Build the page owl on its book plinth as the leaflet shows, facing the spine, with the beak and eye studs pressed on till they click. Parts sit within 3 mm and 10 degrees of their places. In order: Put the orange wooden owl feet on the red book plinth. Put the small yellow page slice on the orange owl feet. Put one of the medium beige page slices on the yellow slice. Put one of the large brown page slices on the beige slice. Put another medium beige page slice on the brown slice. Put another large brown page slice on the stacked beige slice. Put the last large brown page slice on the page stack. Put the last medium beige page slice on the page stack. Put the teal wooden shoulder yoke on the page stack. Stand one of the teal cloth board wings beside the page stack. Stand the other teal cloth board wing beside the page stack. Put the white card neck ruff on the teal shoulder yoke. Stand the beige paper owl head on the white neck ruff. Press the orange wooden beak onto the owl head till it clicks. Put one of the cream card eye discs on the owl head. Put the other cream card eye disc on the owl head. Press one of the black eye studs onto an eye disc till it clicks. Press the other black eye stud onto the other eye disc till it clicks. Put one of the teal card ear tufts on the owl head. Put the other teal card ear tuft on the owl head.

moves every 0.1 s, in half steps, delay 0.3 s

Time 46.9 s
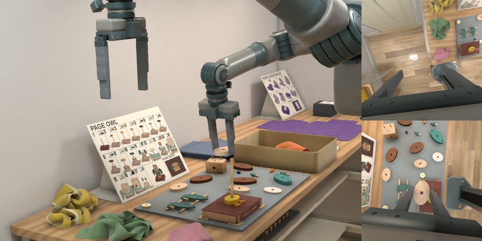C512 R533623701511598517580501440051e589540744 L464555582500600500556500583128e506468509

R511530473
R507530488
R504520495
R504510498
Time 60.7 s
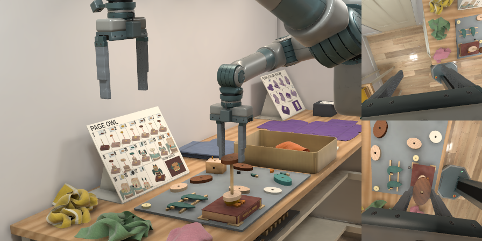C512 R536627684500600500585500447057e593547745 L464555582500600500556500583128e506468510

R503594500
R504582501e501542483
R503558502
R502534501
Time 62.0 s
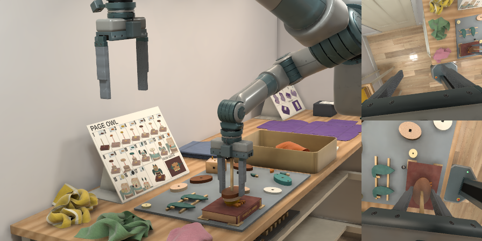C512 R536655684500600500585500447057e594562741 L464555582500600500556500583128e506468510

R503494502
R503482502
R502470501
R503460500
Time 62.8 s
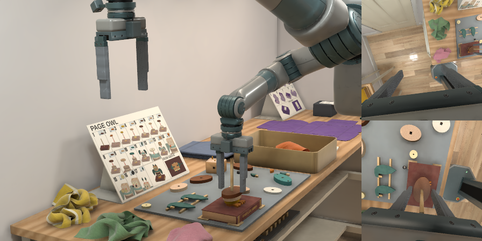C512 R536650684500600500585500447065e594560742 L464555582500600500556500583128e506468510

R524498594500422500500
R527498613500404500500
R531500621500396500503
R529498623500394500500e557450541
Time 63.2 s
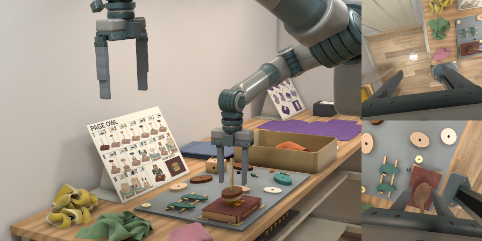C512 R538647691500600500594500466065e597556745 L464555582500600500556500583128e506468510

R531498621500394500500e558456537
R528504622500396500500e553464530
R529516617500398500500
R525540599500414500500
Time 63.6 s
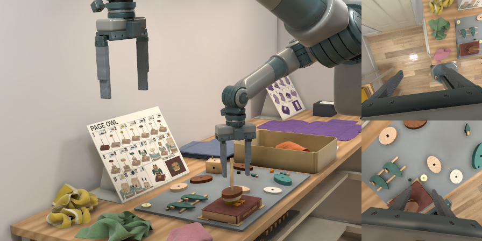C512 R542647711500600500596500527068e608548753 L464555582500600500556500583128e506468509

R519560577500434500500
R513562545500460500500
R507546523502480501500
R504524505502492501500
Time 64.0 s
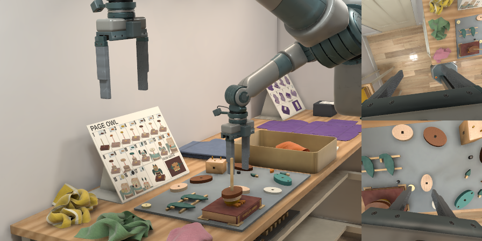C512 R547651731500600500567500574068e617543758 L464555582500600500556500583128e506468509

hold
hold
hold
hold
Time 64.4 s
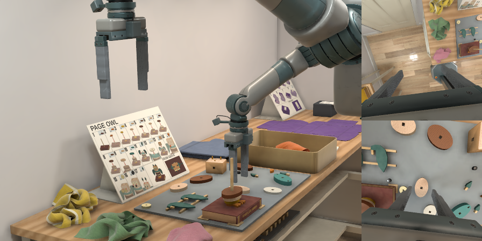C512 R548659735500600500557500582068e618548757 L464555582500600500556500583128e506468509

hold
hold
hold
R501498498
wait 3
R501502498
R501508498
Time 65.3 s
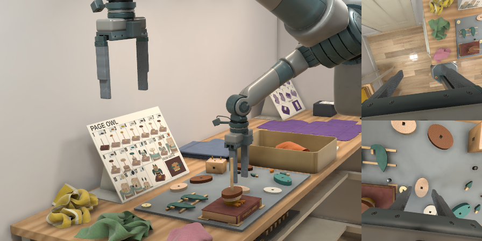C512 R548659735500600500557500582068e617548757 L464555582500600500556500583128e506468509

R501522498
R500534500
R501544498
R500546500
R503536500
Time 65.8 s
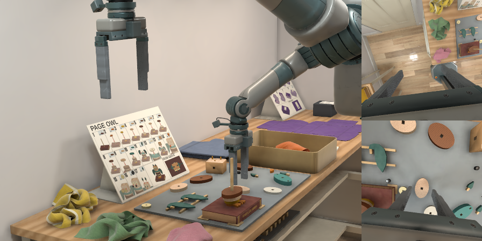C512 R548662735500600500557500582068e617549757 L464555582500600500556500583128e506468509

R502522501
hold
R503502500502500501460
R503498500502500501460
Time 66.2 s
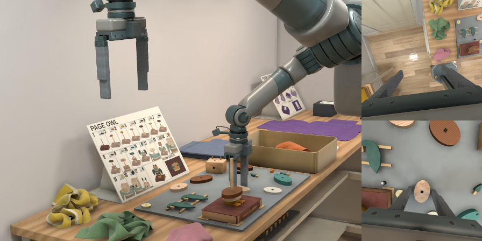C512 R547669735500600500557500582068e615554755 L464555582500600500556500583128e506468509

R503498500500500500460
R503498500500500500490
R500496500500500500490
R501490498500500500490e493492500
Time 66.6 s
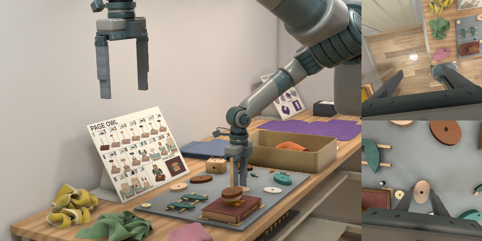C512 R547670735500600500557500582051e615555754 L464555582500600500556500583128e506468509

R501480498e498484503
R503460500e501472508
R504442498500502500500
R500430490500508500500
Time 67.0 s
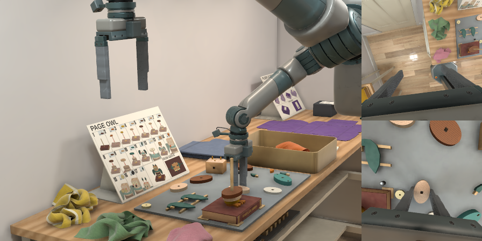C512 R547669735500600500557500582051e615554754 L464555582500600500556500583128e506468509

R497428478500520500500
R491420453500540500500
R486406429500560500500
R480388407500578500500
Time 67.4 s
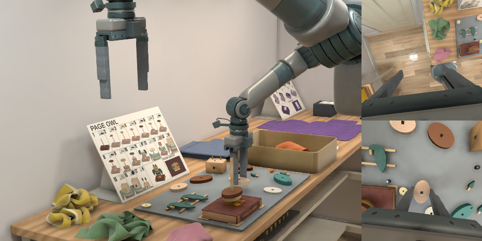C512 R547660734500600500559500581051e616549756 L464555582500600500556500583128e506468509

R479378396498588499500e456454492
R478372390498594499500
R478374387498596499500
R479388386498596499500
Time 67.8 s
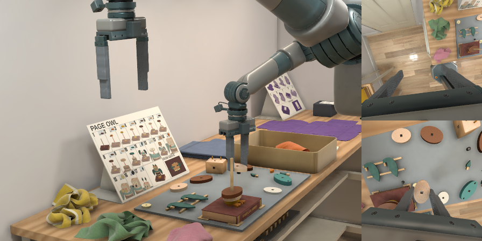C512 R544643722499600501584500555051e615543757 L464555582500600500556500583128e506468510

R479406389498596499500
R480436394498592499500
R482464401500586500500
R487496422500568500500e441514462
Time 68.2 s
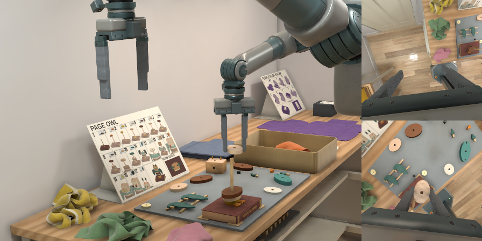C512 R540623702500600500600500501051e606535755 L464555582500600500556500583128e506468510

R492518444500548500500e457522470
R497530470499528502500e479520484
R500534487e492524491
R502524497
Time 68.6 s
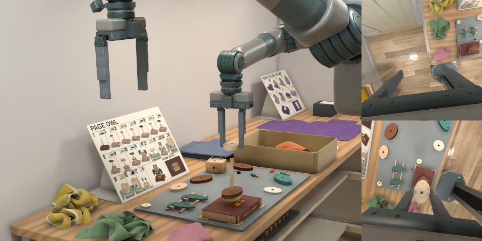C512 R537617686501600501589500455051e594534748 L464555582500600500556500583128e506468510

hold
hold
hold
hold
